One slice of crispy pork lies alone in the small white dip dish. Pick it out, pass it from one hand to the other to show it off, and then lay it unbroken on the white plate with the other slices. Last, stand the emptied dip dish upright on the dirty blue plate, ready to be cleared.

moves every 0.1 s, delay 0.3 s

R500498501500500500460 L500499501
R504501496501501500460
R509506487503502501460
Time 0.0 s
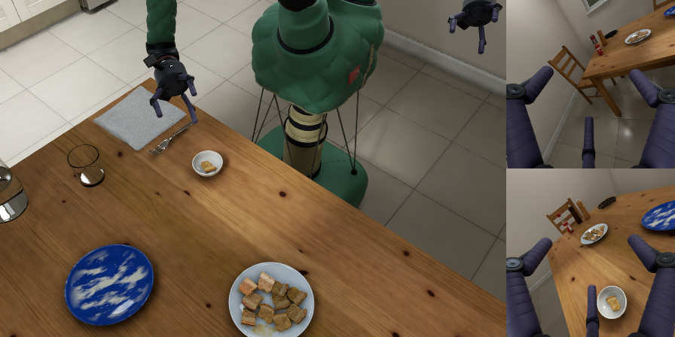C551 R457693457534510406406496466102e462604504 L643672507467507406406504533102e648590600

R519517482509505503500
R529531483517509505500
R535544496525512507460
R537552515530515507460 L500498502
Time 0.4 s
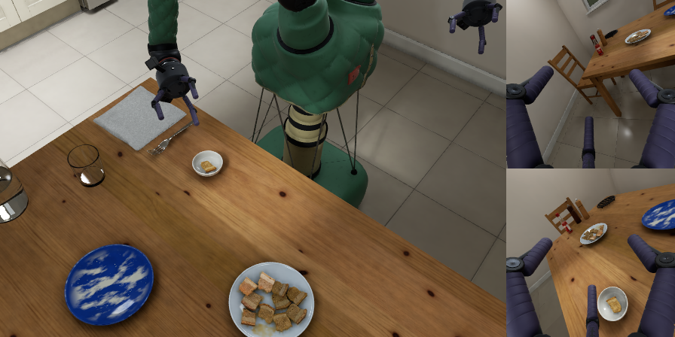C551 R459694455533512406406496467099e462604503 L643672507467507406406504533102e648590600

R534555531532515508461
R531554539532515508500
R527547536528513507500
R522537529523511505500
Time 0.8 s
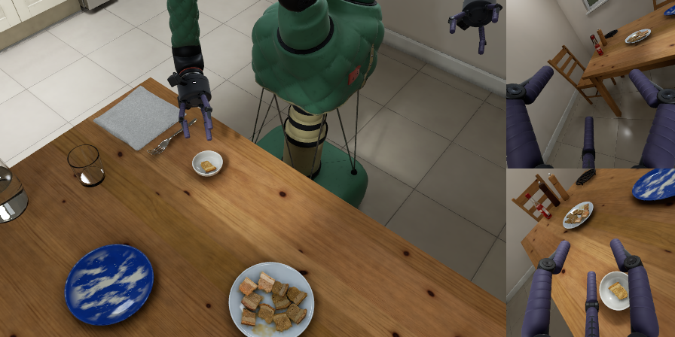C551 R469708454518537409402496479057e469601499 L643672507467507406406504533102e648590600

R515524519516507503500 L500499501
R508513511
hold
hold
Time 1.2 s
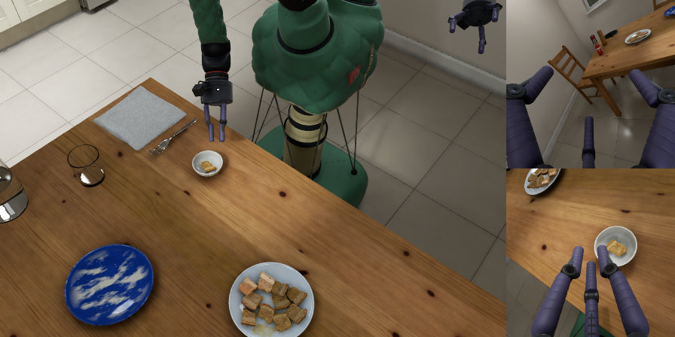C551 R478724464502564423401493492023e475599497 L643672507467507406406504533102e648589600

hold
hold
hold
hold
R499497501
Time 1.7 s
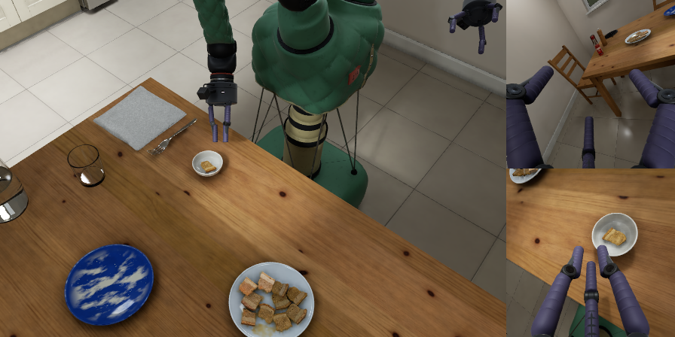C551 R479726466500567426401492493023e476599497 L643672507467507406406504533102e648590600

hold
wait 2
R500499500
R500506495
R501515489
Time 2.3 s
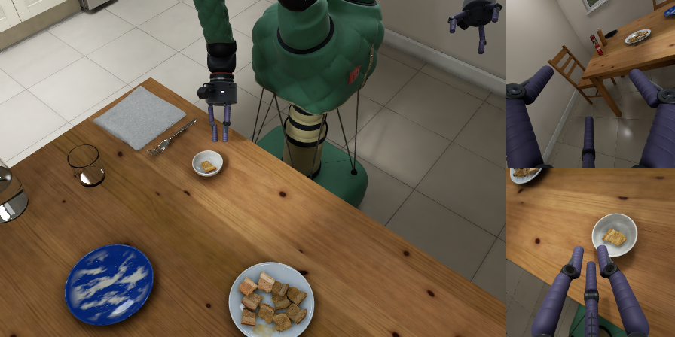C551 R478725466500567426401492493023e476599497 L643672507467507406406504533102e648590600

R501522485
R501526484501501500500
R500524487
R500521490
R500517493
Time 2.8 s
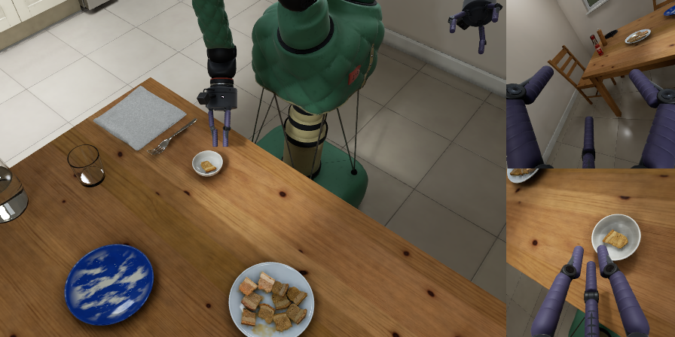C551 R479730462500567426401492493023e474604493 L643672507467507406406504533102e648590600

R501515495
hold
hold
hold
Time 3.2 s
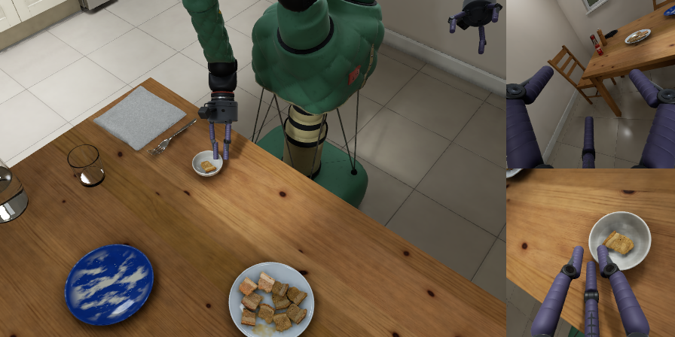C551 R479737458500567426401493493023e472611489 L643672507467507406406504533102e648590600

hold
R500499501500500500484 L500499501500500500460
L500499501500500500460
L500499501500500500460
hold
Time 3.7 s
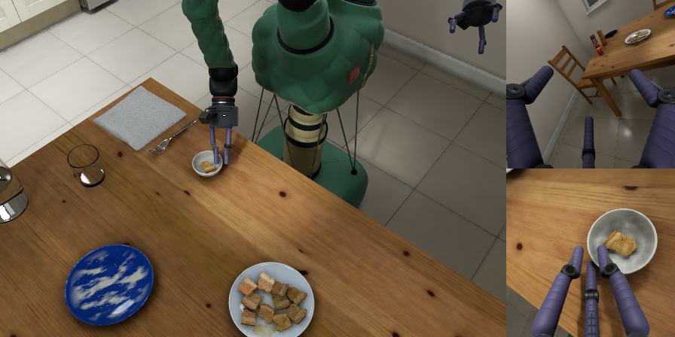C551 R479739458500567426401492493023e472612489 L643672507467507406406504533102e648590600

hold
hold
L499498502500500500460
R499498501499500500496 L499498502500500500460
L499498501500500500476
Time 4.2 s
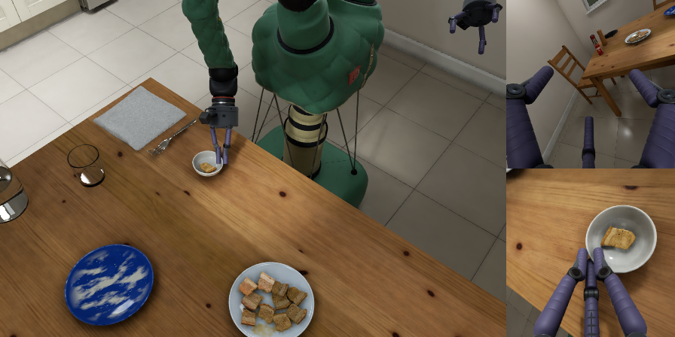C551 R479739458500568426401492493010e472612489 L643672507467507406406504533099e648590600

R499499501500500500504 L500498501
hold
hold
R500496501 L498500501
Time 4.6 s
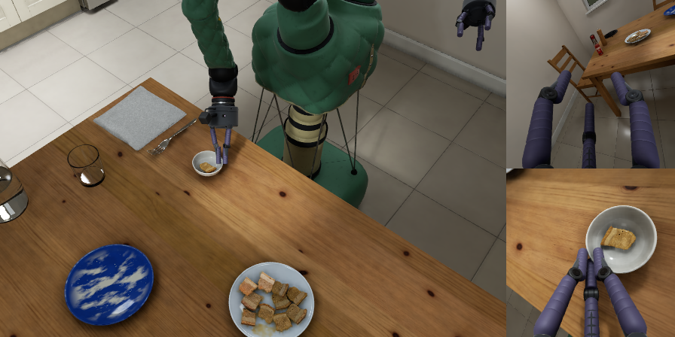C551 R479739458500567426400493493010e472613489 L643672507467507406406504533050e648589600

R500487501 L490504497501503498500
R501476501499499501500 L480511491503506495500
R506464499499495501500 L466518482505511491500
R514458496499489500500 L454525476507515488500
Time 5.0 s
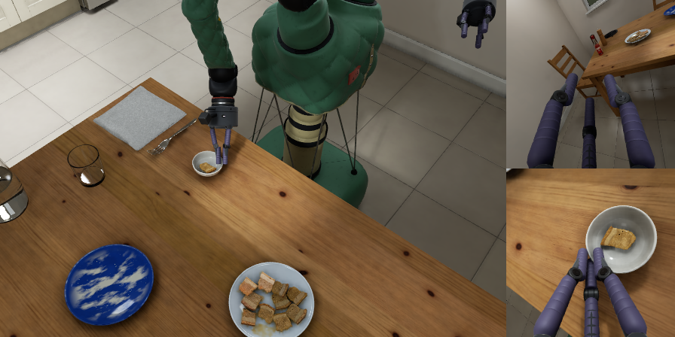C551 R479739458500568426400493493010e472612489 L643672507467508406406504533042e648590600

R527464490500478500500 L445528472507518486500
R539474485500468500500 L441530470507520485500
R548486482500461500500 L439531469507521484500
R553494482500457500500 L439532469507521483500
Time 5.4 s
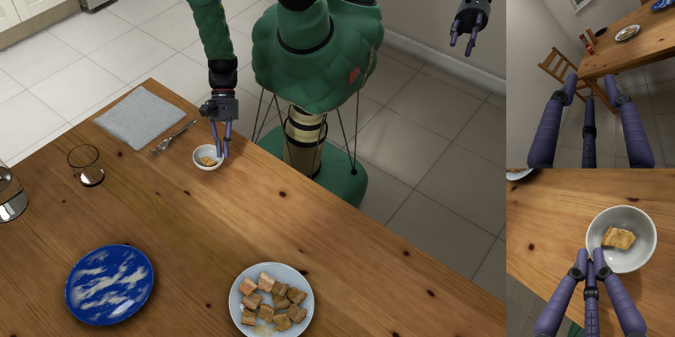C551 R480731457503567426401492489010e476603491 L634677502459514410410509542042e648590594

R554498482500455500500 L439531469506521483500
R554500483500455499500 L440531470505522483500
R554501483499455499500 L440531470504522483500
R553502483499455499500 L440531470504522483500
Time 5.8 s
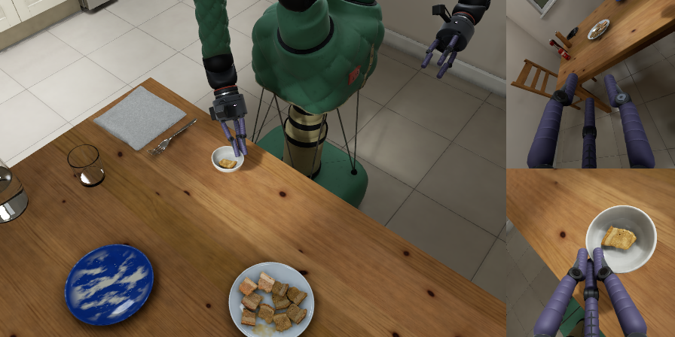C551 R496725451533568434414492449010e482596488 L613689491442531424426520564042e644593576

R549508485499459500500 L440531470503523483500
R542514487499465500500 L440531469502523482500
R529521492500476500500 L441531469501524482500
R516525496500486500500 L441531469501524483500
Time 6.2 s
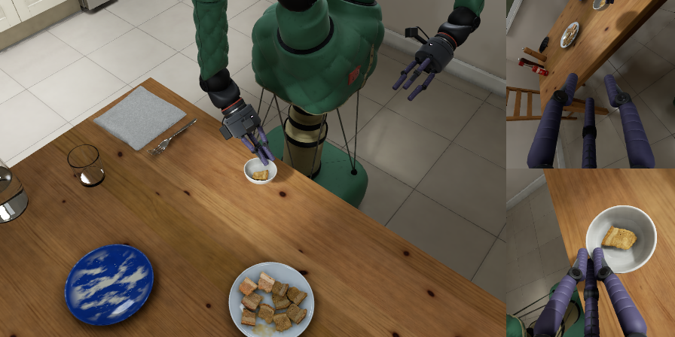C551 R511725446558567454443493418010e483598482 L596698482434544439445527579042e639595563

R507525499 L443529471500523484500
R503523501 L446528473500522485500
R501518501 L456522477499518487500
R500513502 L467516483499514490500
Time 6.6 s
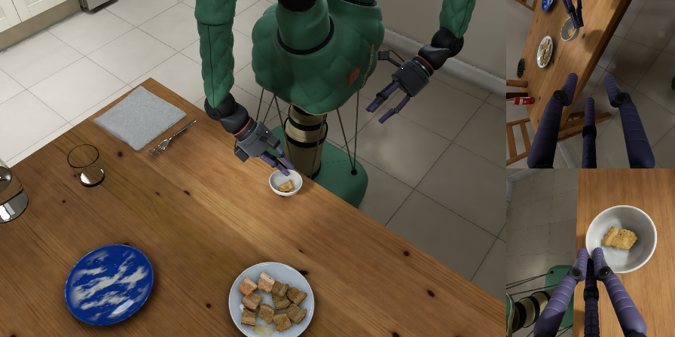C551 R522732442570567475472493404010e484606472 L575710470430560461478533592042e623601540

R500507502 L480509490499508494500
hold
hold
hold
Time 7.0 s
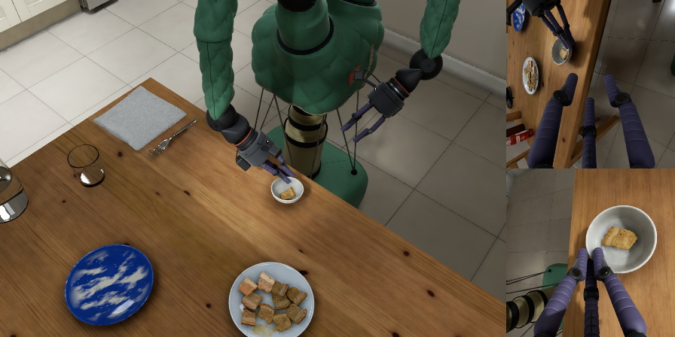C551 R522739442570567476474493404010e483611469 L562717462433570475501535594042e613605530

hold
hold
hold
L500497502
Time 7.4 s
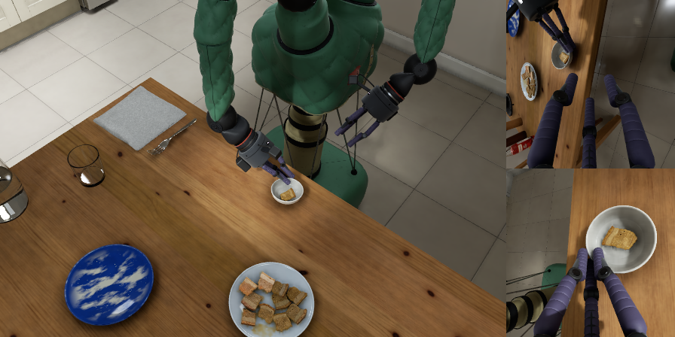C551 R523739442570567476473493404010e483612469 L560718462433571476503535594042e612606530

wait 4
R500498501499500500513
hold
hold
hold
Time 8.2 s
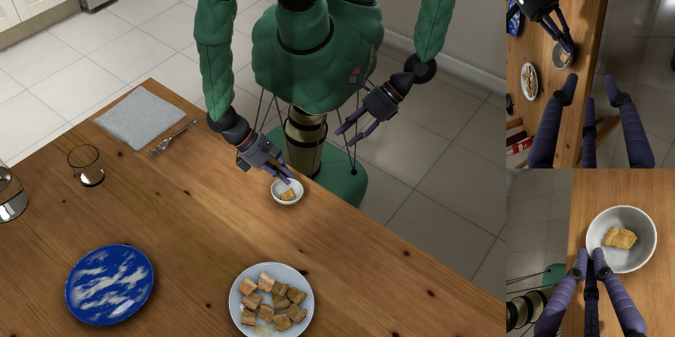C551 R523739442570567476473493404010e483612469 L560717462433571476503535594042e612605530

hold
hold
R498493502 L498499500
R495484503 L494501496
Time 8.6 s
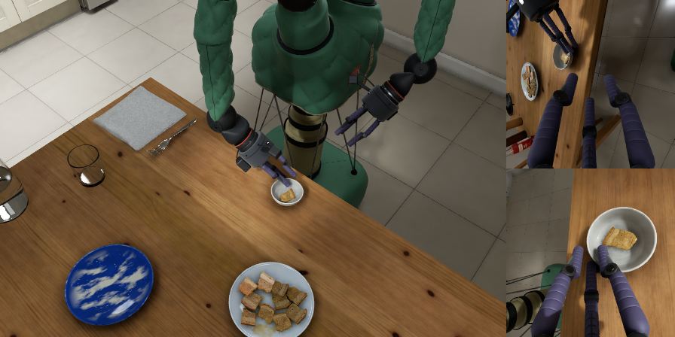C551 R523739442570567475473492404023e483612469 L560717462433571476503535594042e612605530

R490472505 L488503490
R485463508501501499500 L481505484
R476455510503505497500 L475507478
R466449512506510493500 L470509473
R460447504510518489500 L466511469
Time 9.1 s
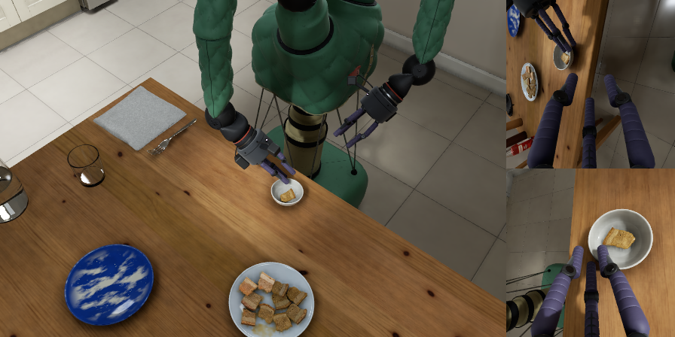C551 R521736443570567475473492404023e483608471 L559718460433571476503535594042e610606529

R459449491515526484500 L464511467
R464455475518532481500 L463511467499500500500
R469462460520536479500 L465511468
R474468452520537478500 L469509471
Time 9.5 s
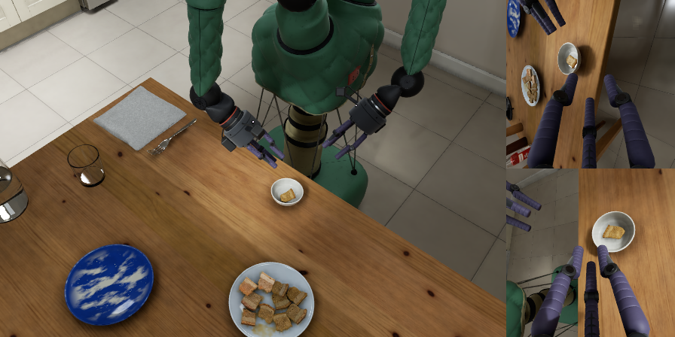C551 R512721445571565472464498407023e483597480 L550721452433571476503535594042e603612523

R478471450519536478500 L474508476
R480474455517532481500 L480505481
R483478465514527484500 L485503488
R487484477510519489500 L491501493
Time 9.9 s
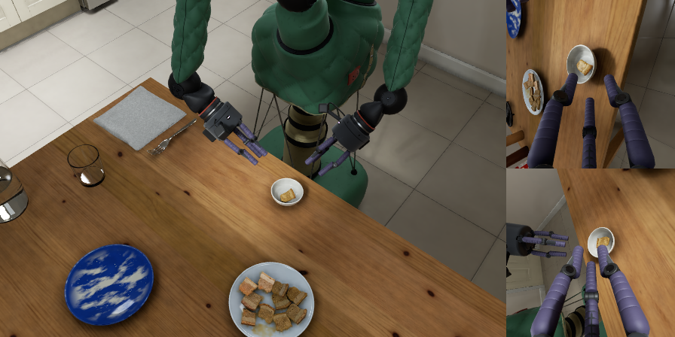C551 R502709435570557458436526428023e482592483 L539725442433571476504535594042e594620517

R492489488
hold
hold
hold
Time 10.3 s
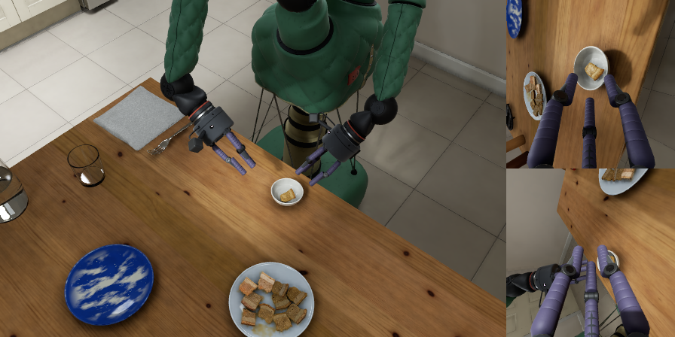C551 R496702422566553446425550457023e483591483 L534727436433571476504535594042e590625514

hold
L500498501
hold
hold
R501499502
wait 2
R500498502
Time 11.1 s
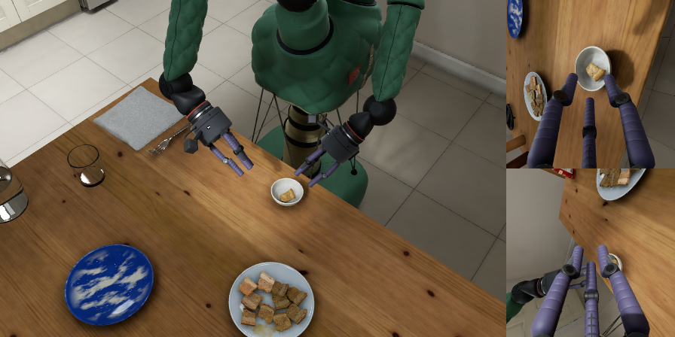C551 R495701421565553445424552461023e483590483 L533727436433570476503535593042e590625514

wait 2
L490503497500494499497
L481508493500489499500
L473515490500484499500
L472518489500483500500
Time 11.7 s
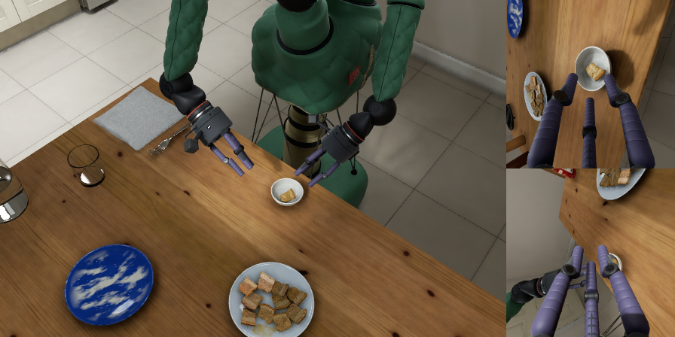C551 R495701421565553445424552461023e483590483 L533727436433570475503535593042e590625514

L477519490499486500500
L483518492499491500500
L489516495
L493513497
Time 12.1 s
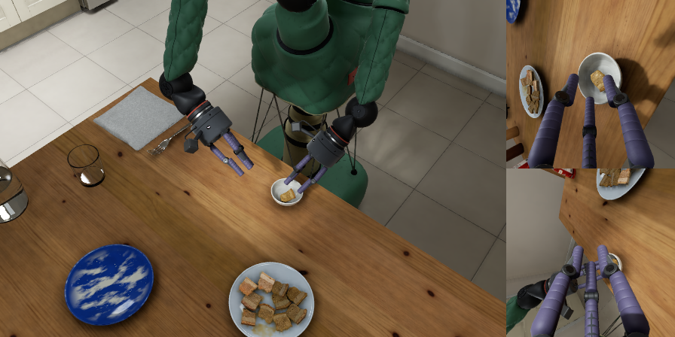C551 R495701421565553445424552461023e483590483 L525732432439571466489535593039e583628514

L496508499
hold
hold
L500500502
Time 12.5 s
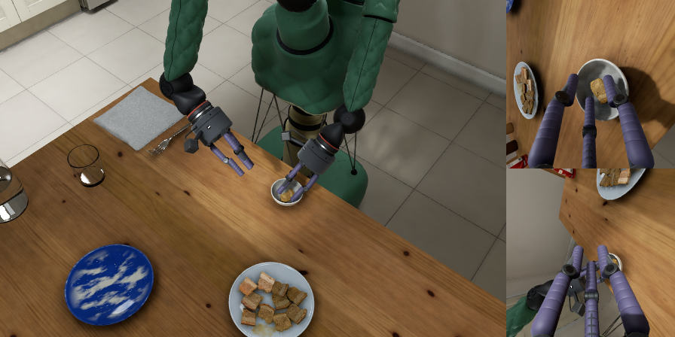C551 R495701421565553445424552461023e483590483 L522738430441571462484535592039e578633513

hold
hold
L501500501500500500490
L501501500
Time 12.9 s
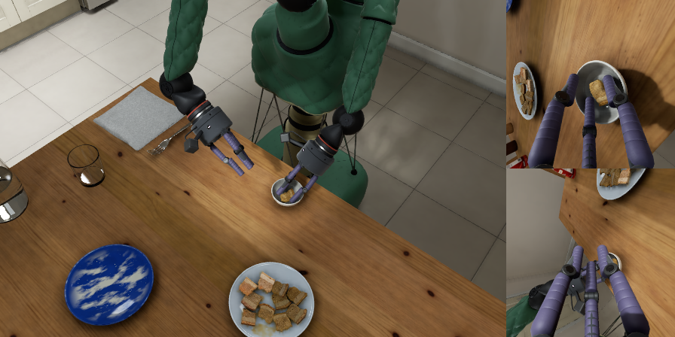C551 R495701421565553445424552461023e483590483 L521738430441571462484536592039e578634513

hold
hold
hold
hold
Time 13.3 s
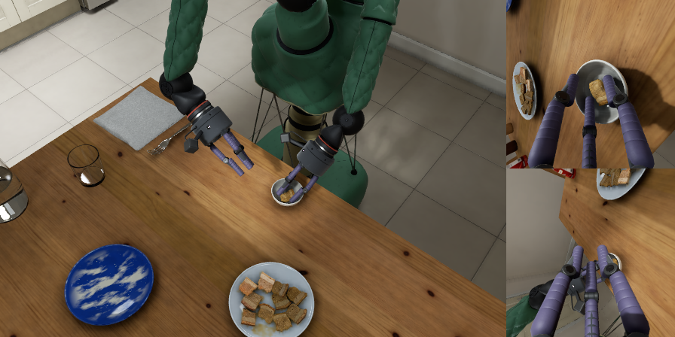C551 R495701421565553445424552461023e483590483 L521739430441571462484536592038e578634513

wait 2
R503498503500500500522 L500487501
R506498505 L500476501502498501500
R511498509 L503465501508493505500
R515498511 L506462501515486510500
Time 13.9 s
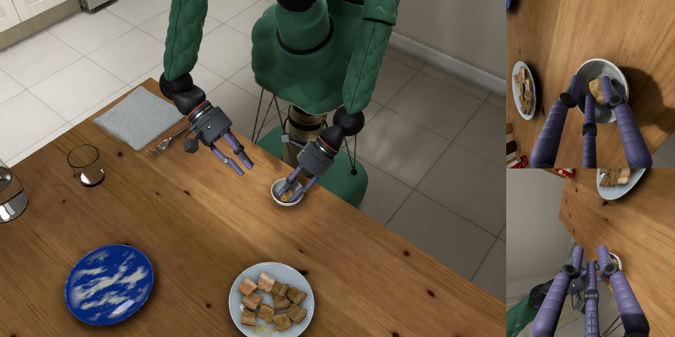C551 R495701421565553445424552461023e483590483 L522739430441571462484535592031e578634513

R519497514 L510466501522480515500
R522497515 L511472500527475518500
R526497518 L512478500530473520500
R528497519 L512482500531472520500
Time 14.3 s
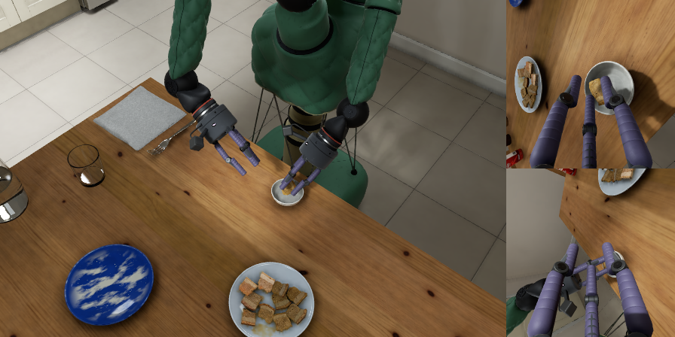C551 R499701424564553445424552461045e485589484 L523728429439571464470522593031e580626514

R529497521 L513484500531472521500
R530497521500501499500 L513485500531472521500
R531498521 L513485500531472521500
R530498519 L513485499531472520500
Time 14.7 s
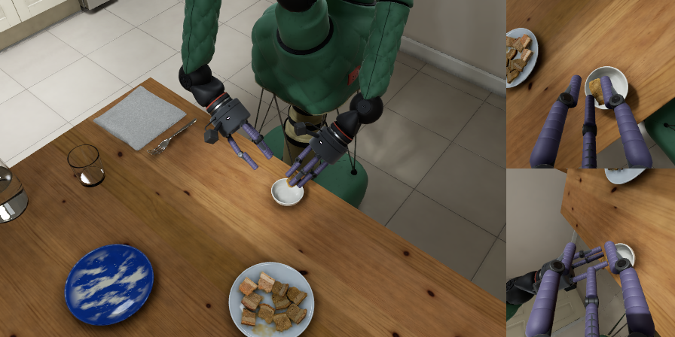C551 R508701429564553445424552461045e488586486 L527722429434568468443483580031e585624513

R528500515 L512485499531472520500
R526502510 L512486499531472520500
R523504504 L512486499530472521500
R520506500 L513485499530472521500
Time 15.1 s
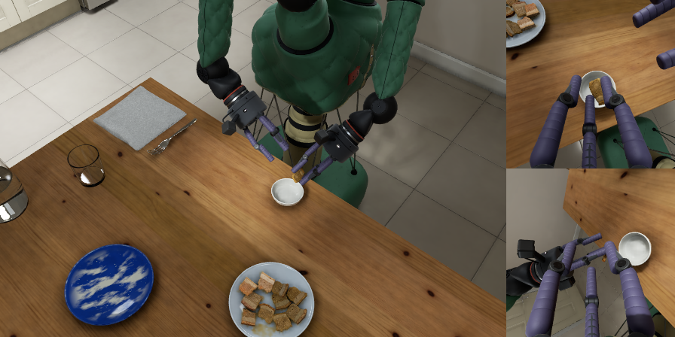C551 R517701435564552444424553462045e491584488 L531718428429563469431446548031e590623513

R515506497 L513485499530472521500
R512506496 L513485499530473520500
R510505495 L511486499527476518500
R508504495 L510488499523479515500
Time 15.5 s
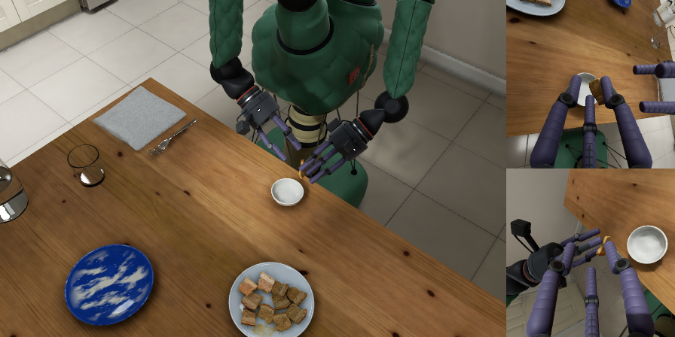C551 R524703435564552444424553462045e493585486 L535714428425557466438422505031e594622514

R508504495 L507492500516485511500
R507504495 L504494500510490507500
R507504495
R507504495
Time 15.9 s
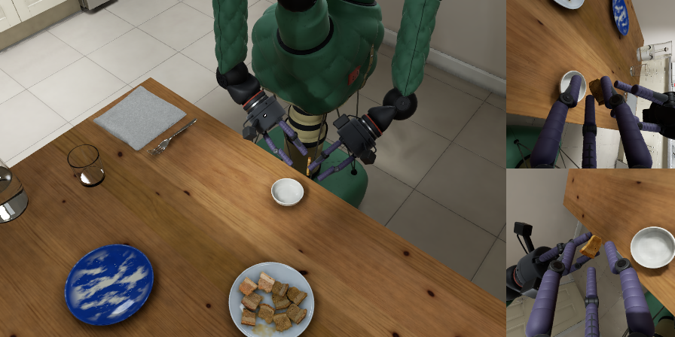C551 R527705433565552444424553462045e493587485 L538711427424553463454416472031e597621514

R506504496
R506503497 L500498502
R504501498 L500498502500500500500
hold
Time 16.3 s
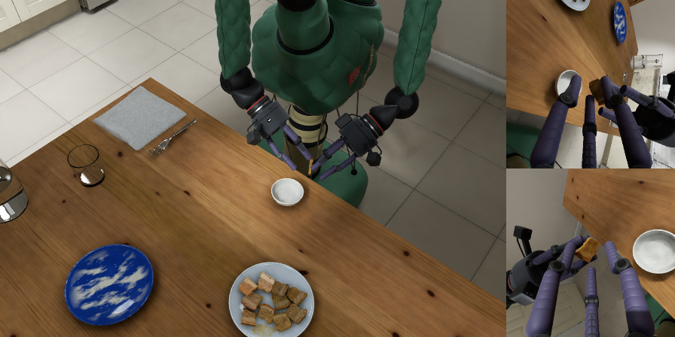C551 R529706431565552444424553462045e493588482 L539710427424552461460416464031e597620515

hold
hold
R500498502500500500485
hold
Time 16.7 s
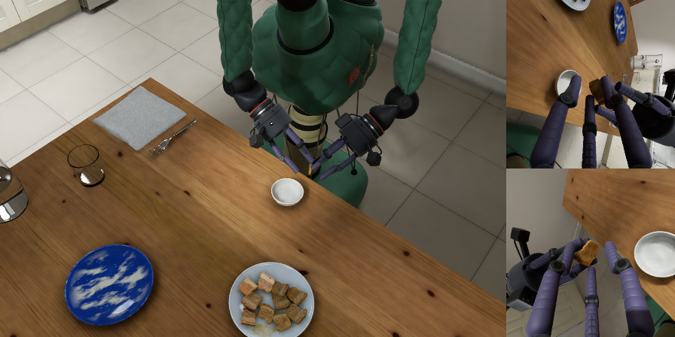C551 R530707430564552444424553462045e493589481 L539710427424552462460416464031e597620515

hold
hold
R499498500
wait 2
R500498500500500500505
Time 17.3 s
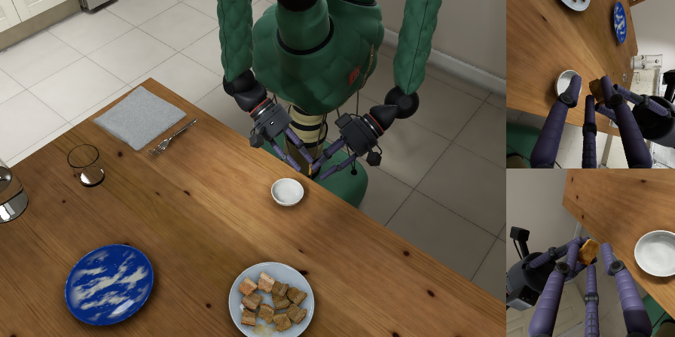C551 R530707430565552445424553462035e493589481 L539710427424552461460416464031e597620515

hold
hold
hold
R499498501
Re496501494
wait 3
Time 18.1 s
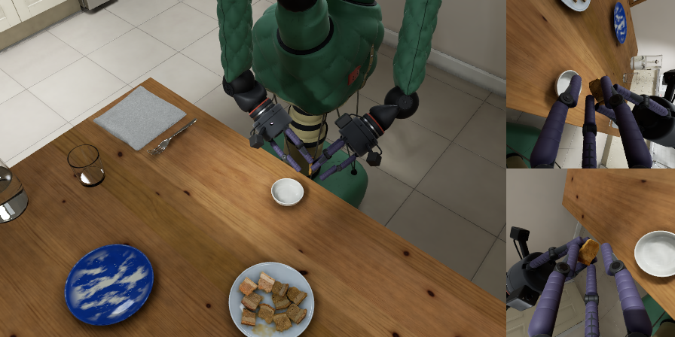C551 R530707430565552445424553461035e493589481 L539710427424552461460416464031e597620515

hold
hold
hold
hold
hold
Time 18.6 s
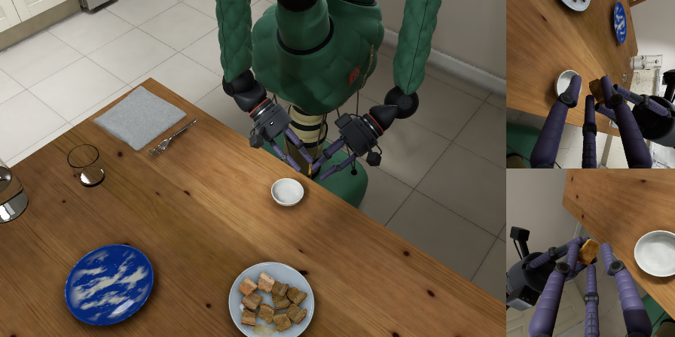C551 R530707430565552445424553462035e493589480 L539710427424552461460416464031e597620515

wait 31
L500498502500500500509
hold
hold
hold
hold
hold
R496496503499499501500 L503497503
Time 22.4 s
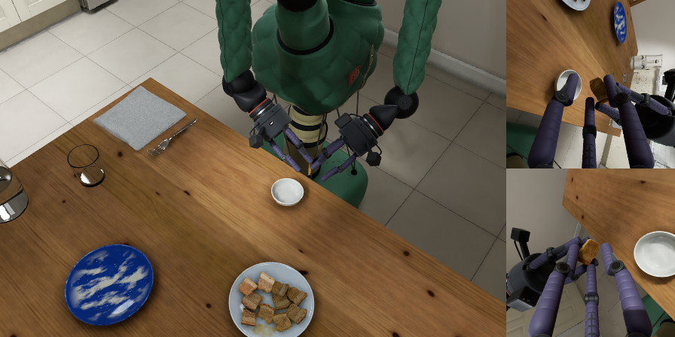C551 R530707430565552445424553462035e493589480 L539710427424552461460416464040e597620515

R487490507498498502500 L507494505
R481489498493493507500 L513491508
R479494480487485514500 L518487510
R480501460482478521500 L523489513
R483508446479473525500 L528492515
R484510440477472527500 L531499517
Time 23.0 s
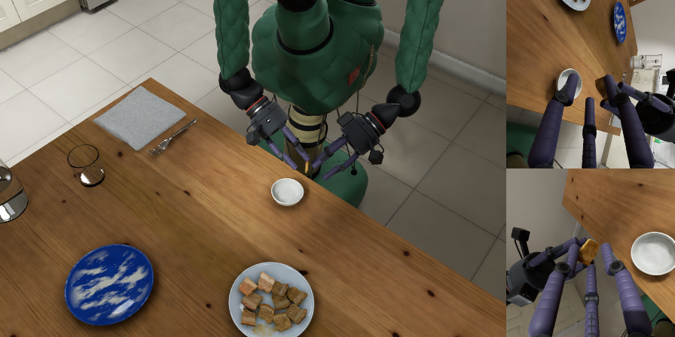C551 R526705430565553445424548457035e492587482 L541709428424552461460416464040e600617516

R485511438476471527500 L534507519
R485511437476472527500 L535513520
R484511436476472527500 L535517519
R485511436476472527500 L532518518
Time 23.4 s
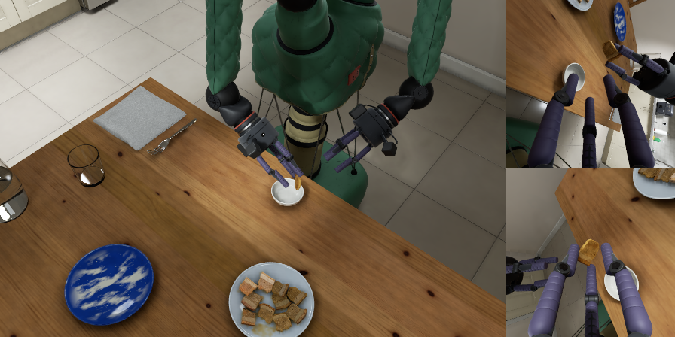C551 R522708416565557451430521431035e492591477 L549707432424552461460416464040e605614519

R484511436476472528500 L527516516
R485511437476471528500 L522512512
R484511436475471528500 L516508510
R485511436475471527500 L510505507
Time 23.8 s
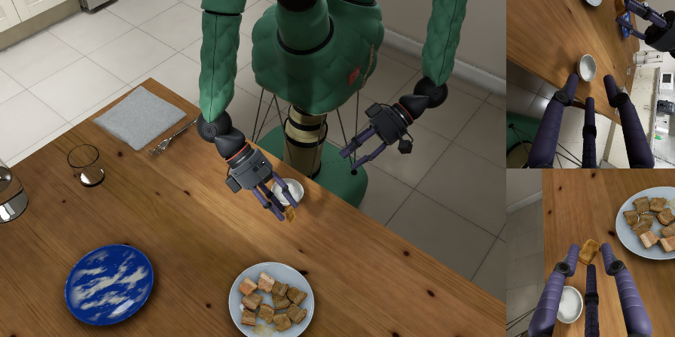C551 R517712396563564455455483412035e492598468 L560712437424552461460416464040e613616521

R484511436475472527500
R485511436476472527500
R484512436476472527500
R485516440477473526500
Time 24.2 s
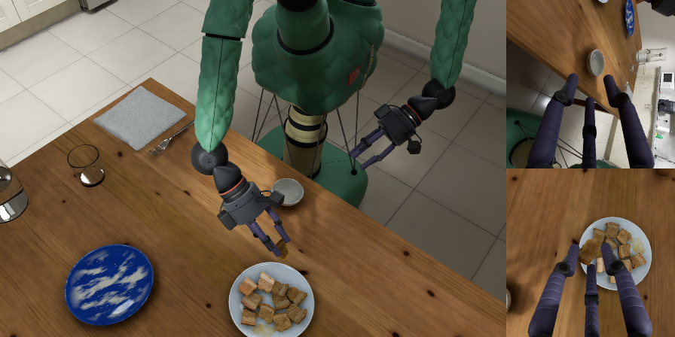C551 R512716375557570457494451413035e493609460 L566716440424552461460416464040e618617522

R487522446479476524500
R490528459483481519500
R493531473489488512500
R496530487494493506500
